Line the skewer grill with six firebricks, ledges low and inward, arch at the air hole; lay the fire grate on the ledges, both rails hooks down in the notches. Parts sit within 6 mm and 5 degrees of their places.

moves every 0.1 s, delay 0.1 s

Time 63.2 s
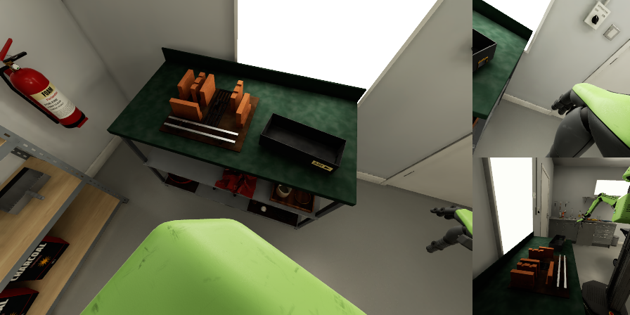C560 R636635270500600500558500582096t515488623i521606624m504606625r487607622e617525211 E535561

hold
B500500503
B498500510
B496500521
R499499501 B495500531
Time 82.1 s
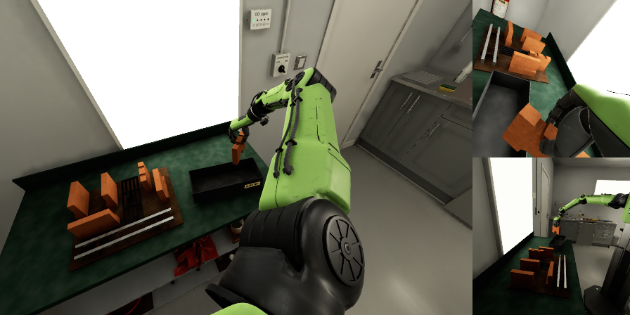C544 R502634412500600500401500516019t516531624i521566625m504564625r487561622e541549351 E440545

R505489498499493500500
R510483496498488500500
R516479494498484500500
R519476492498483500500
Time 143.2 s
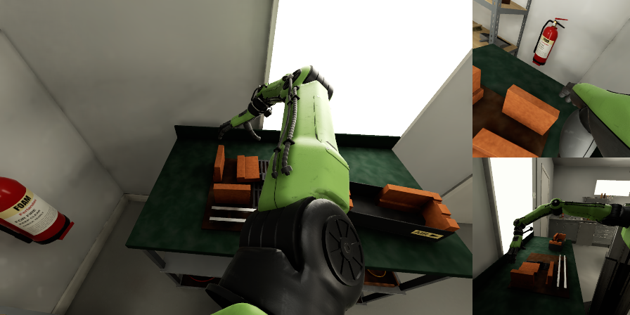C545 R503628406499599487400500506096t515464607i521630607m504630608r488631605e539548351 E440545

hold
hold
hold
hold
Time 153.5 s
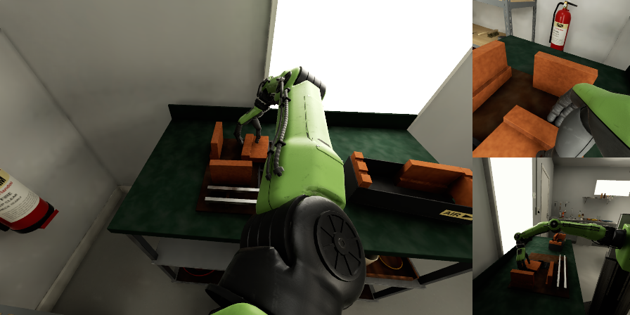C544 R512622399510593464401512503048t515516624i521578626m504578626r487579622e535549353 E440545

R500502500
Rt499500500
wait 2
Rt498499500i500490500m500491500r500491500
Rt497513500r499491501
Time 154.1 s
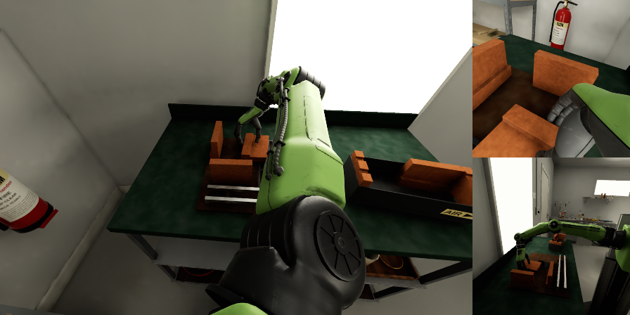C544 R512622399510593464401512503048t516515624i521578626m504578626r487579622e535549353 E440545

Rt494517500i500490500m500491500r500491500
Rt492518499i500488498m500491499r500491500
Rt490510499i500489498m500490499r501492499
Rt490502499m500490498r501490499
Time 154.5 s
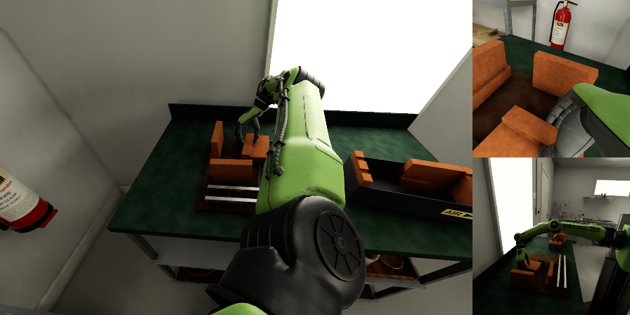C544 R512621399510593464401512503033t514524625i521573626m504571627r487569622e535549353 E440545

Rt491501499m501491498r501489497
R503504499t492501499i500493499r501488496
Rt494503499i500496499r501488495
hold
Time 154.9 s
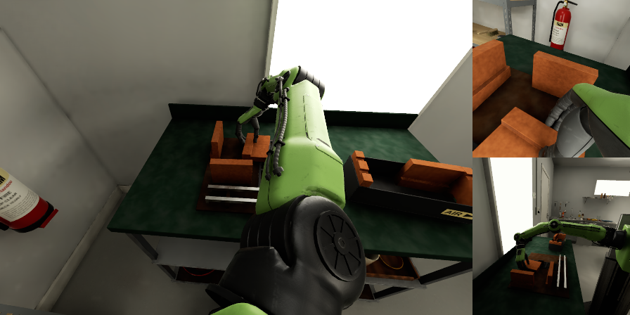C544 R512621399510593464401512503032t512521626i521568626m504566627r487563622e535549353 E440545

hold
R504504499499500500500t500502500i500499500m500498499r500501500
R504504499499500499500t500501500i500500501m500501500r500501500
R503504499499501498500t500499500i500502500m500502500r500502500
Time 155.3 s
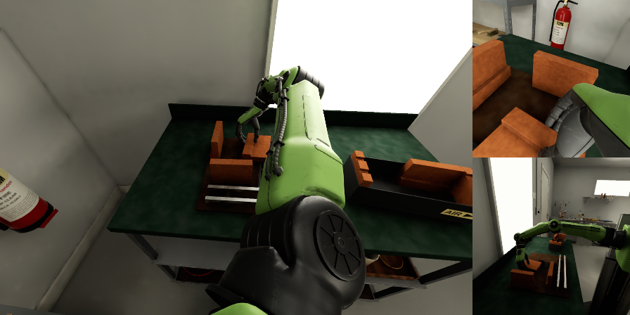C544 R512621399511593464401513503032t513520626i521567625m504566626r487562621e535549353 E440545

R502505499498502497500t499497500i500502500m500503500r500502500
R501505500498503496500t499495500i500503500m500504500r500504500
R501504500498503495500t500492499i500507500m500509500r500509500
R501504500498502496500t501493499i500508500r500511500
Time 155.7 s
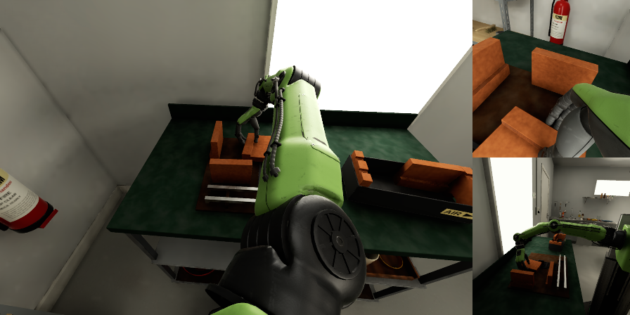C544 R512622399515591461402519506037t513518626i521571626m504570626r487566621e533549354 E440545

R500503500499502497500t502495498i500504499m500505499r500509500
Rt502498499
Rt502500499i500499500
R500500499500500500500t501502500
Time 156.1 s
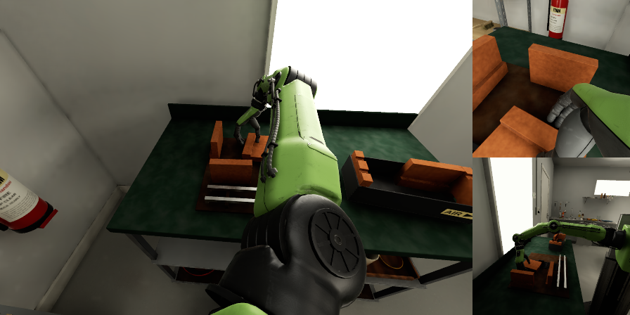C544 R512623399518590460403523507048t515513624i521576625m504576625r487576621e531549354 E440545

Rt500503500
hold
Rt499505501i500496500m500496500r501496500
Rt499505501i500495500m500495500r501495500
Rt499505500i500495500m500495500r500495500
Rt499506500i500495500m500495500r500495500
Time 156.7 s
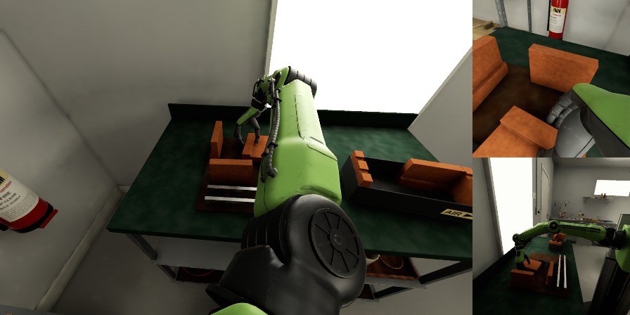C544 R512623399518590460403523507042t516517625i521573626m504573625r488573621e531549354 E440545

Rt499506500i500495500m500495500r500495500
Rt499506500i500494500m500495500r500495500
Rt499507500i500499500m500495500r500495500
Rt499505499m500499499r500495500
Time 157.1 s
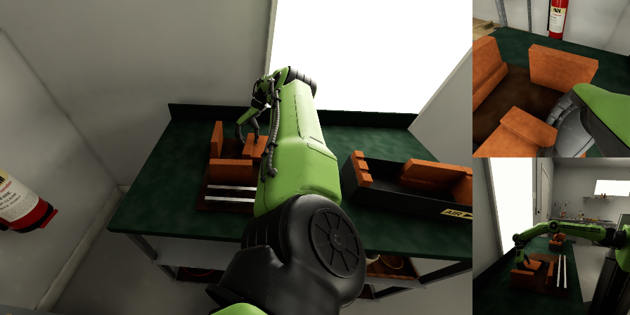C544 R512623399518590460403523507034t516519625i521569626m504568626r488567621e531549354 E440545

Rt500514497i500492498m500497499r500496500
Rt501525493i499486496m500494497
Rt502532490i499482494m500491497r500496499
Rr500495498
Ri499482494
hold
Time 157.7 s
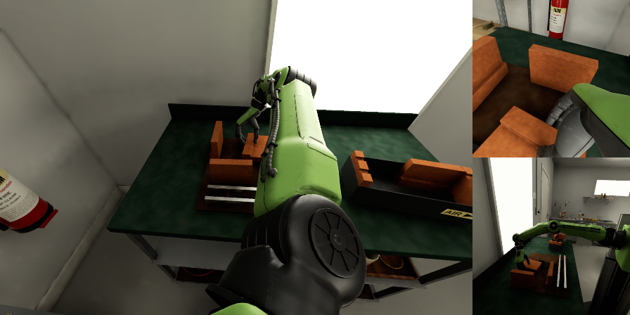C544 R512623399518590460403523507030t516522625i520567625m503566625r487564622e531549354 E440545

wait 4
Rt502524493i500487496r501496499
Rt501524493m501492497
hold
Rt500525493
Rt499525493i500487497
Rt498525493
hold
hold
hold
R501499500
R501493500e501492500
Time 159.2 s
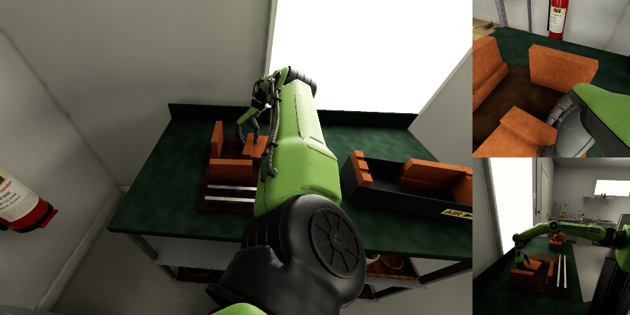C544 R512623399518590460403523507030t516521625i521567626m504566625r488564622e531549354 E440545

R500485500e501485500
R499482499e500483500
R499486498e499488500
Re500495500
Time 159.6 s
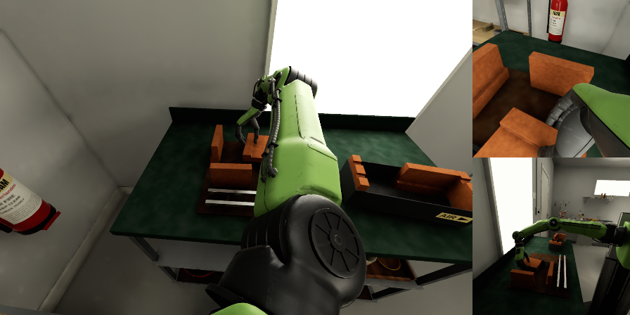C544 R512623399518590460403523507030t515521625i521567626m504566625r488564622e531549354 E440545

hold
hold
hold
hold
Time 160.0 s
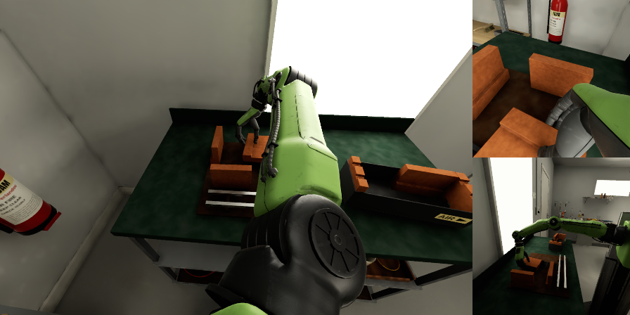C544 R512623399518590460403523507030t515521625i521567626m504566625r488564622e531549353 E440545

R500497499
R500493500e499496500
R500488500e499489500
R499482499e499483500
